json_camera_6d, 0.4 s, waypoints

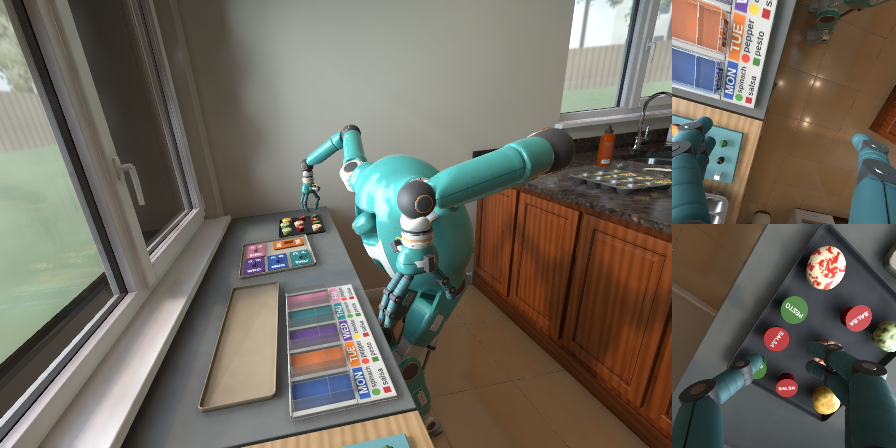R -135 -85 1784, 8 95 31, -67 28 -68, 47, tips 0 -32 145, 12 32 146, -12 32 146. L 175 174 684, 11 94 33, 92 -22 33, 126, tips 0 83 141, 12 -82 142, -12 -82 142. Base. Camera 604, -9 -94 -34
{"right": {"position": [-0.135, -0.085, 1.784], "rotation": [0.734, 0.153, -0.661, -0.674, 0.281, -0.683], "gripper": 0.047, "thumb": [0.000, -0.032, 0.145], "index": [0.012, 0.032, 0.146], "middle": [-0.012, 0.032, 0.146]}, "left": {"position": [0.175, 0.174, 0.684], "rotation": [-0.386, -0.265, 0.884, 0.916, -0.223, 0.334], "gripper": 0.126, "thumb": [0.000, 0.083, 0.141], "index": [0.012, -0.082, 0.142], "middle": [-0.012, -0.082, 0.142]}, "base": [0.000, 0.000, 0.000]}

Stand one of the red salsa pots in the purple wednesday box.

{"right": {"position": [-0.122, -0.037, 1.810], "rotation": [0.717, 0.170, -0.676, -0.693, 0.274, -0.667], "gripper": 0.047, "thumb": [0.000, -0.033, 0.145], "index": [0.012, 0.032, 0.146], "middle": [-0.012, 0.032, 0.146]}, "left": {"position": [0.175, 0.174, 0.684], "rotation": [-0.386, -0.264, 0.884, 0.916, -0.223, 0.333], "gripper": 0.126, "thumb": [0.000, 0.083, 0.141], "index": [0.012, -0.083, 0.141], "middle": [-0.012, -0.083, 0.142]}, "base": [0.000, 0.000, 0.000]}
